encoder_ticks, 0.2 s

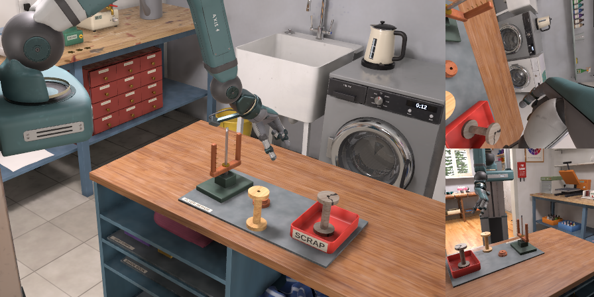R joints 5 51 114 -33 -48, 625 -65 255, 29 -48 -83, 85 52 0, 52, tips 15 1 124, 15 92 126, 6 43 74. Torso joints 958. Camera -129 -1059 867, 45 77 -45, 87 -49 3
2106,2623,3346,1670,1502,52,15,1,124,15,92,126,6,43,74,958

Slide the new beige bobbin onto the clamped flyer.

2083,2659,3388,1592,1502,52,15,1,125,15,93,126,6,44,73,958
